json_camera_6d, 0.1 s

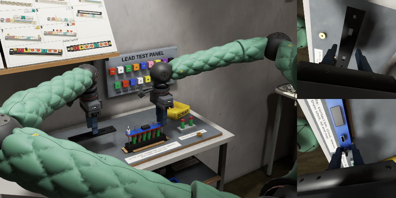R 54 90 1208, 3 92 38, -49 -32 81, 27. L -216 111 1115, 3 92 39, -49 -33 81, 50. Camera 656, -3 -92 -39
{"right": {"position": [0.054, 0.090, 1.208], "rotation": [-0.873, 0.208, -0.442, -0.488, -0.321, 0.812], "gripper": 0.027}, "left": {"position": [-0.216, 0.111, 1.115], "rotation": [-0.874, 0.211, -0.439, -0.486, -0.326, 0.811], "gripper": 0.050}}

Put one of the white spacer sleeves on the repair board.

{"right": {"position": [0.054, 0.090, 1.208], "rotation": [-0.872, 0.208, -0.442, -0.488, -0.322, 0.811], "gripper": 0.009}, "left": {"position": [-0.216, 0.111, 1.115], "rotation": [-0.873, 0.210, -0.439, -0.486, -0.327, 0.810], "gripper": 0.050}}
